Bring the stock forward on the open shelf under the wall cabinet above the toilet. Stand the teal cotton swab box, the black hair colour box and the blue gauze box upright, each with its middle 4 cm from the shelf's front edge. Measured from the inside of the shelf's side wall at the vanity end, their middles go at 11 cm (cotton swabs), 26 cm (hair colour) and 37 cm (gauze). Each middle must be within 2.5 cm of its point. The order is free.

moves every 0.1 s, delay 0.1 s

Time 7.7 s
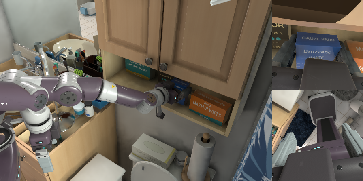C537 R439655369500600500516500401094e403562321 L551656460567521571572500431078e445619410

L494504498
L496501500500500500514
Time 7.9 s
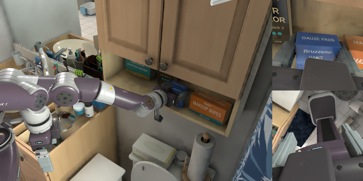C537 R439655369500600500516500401094e403562321 L550657457567521571573500431078e444618409

L496501501499500499511
hold
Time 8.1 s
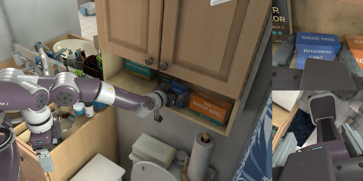C537 R440655369500600499516500401094e403562321 L550657457567521571573501431092e444618408

hold
hold
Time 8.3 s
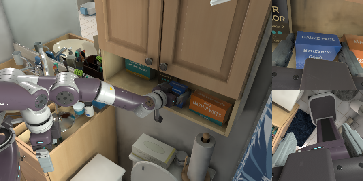C537 R440655369500600500516500401094e403562321 L550657457567521571573500431089e444618408

L496501501
hold
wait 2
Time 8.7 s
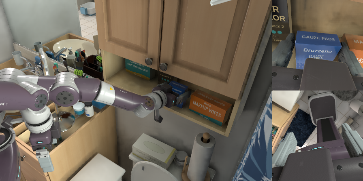C537 R440655369500600500516500401094e403562321 L550657457567521571573500431089e444618408

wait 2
L495501502
L494501502
L495500502
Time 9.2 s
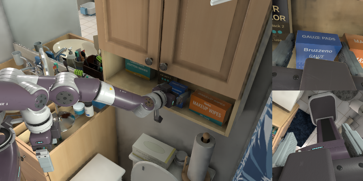C537 R440655369500600500516500401094e403562321 L549658457567521571573500431089e444618408

hold
hold
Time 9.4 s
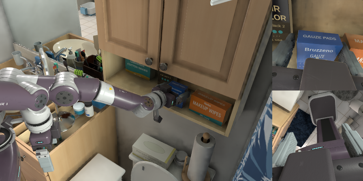C537 R440655369500600500516500401094e403562321 L549658457567521571573500431089e444618409

L486499490
L475498480
